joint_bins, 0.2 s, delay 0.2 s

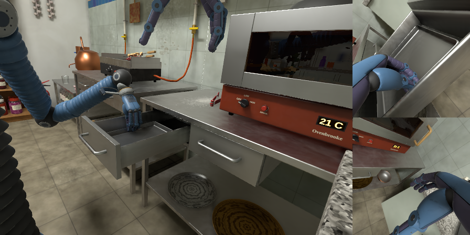R joints 112 17 -87 104 -113 92 -94, 694 125 997, 0 0 -100, 100 0 0, 116, tips 15 -27 139, 23 111 142, 6 111 142, -11 111 137. L joints -8 26 30 133 61 -93 -33, 427 460 633, 0 0 -100, -79 62 0, 2, tips 15 -33 145, 23 -50 142, 6 -50 142, -11 -49 138. Torso joints 225. Camera 774 -248 977, -17 92 -34, 97 21 7

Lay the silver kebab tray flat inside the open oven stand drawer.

128 128 128 128 128 128 128 255 128 128 128 128 128 128 128 128 128 128 128 128 128 128 128 128 128 128 128 13 128 129 129 128 127 128 128 127 128 128 126 128 128
